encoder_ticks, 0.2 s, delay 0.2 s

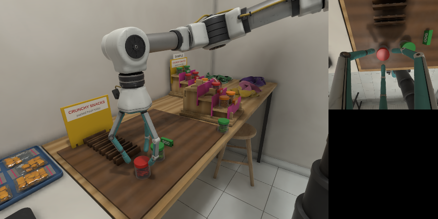R joints 74 -4 -89 74 -107 87 22, 428 211 74, 0 0 -100, -55 -84 0, 60, tips 0 -36 200, 32 18 200, -32 18 200. Torso joints 411. Base. Camera 103 471 370, 62 -70 -36, -76 -64 -6
2891,2002,1032,2892,835,3042,2294,60,0,-36,200,32,18,200,-32,18,200,411,0,0,2048

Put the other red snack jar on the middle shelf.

2876,2000,1021,2880,824,3025,2287,43,0,-28,199,23,13,199,-24,14,199,411,0,0,2048
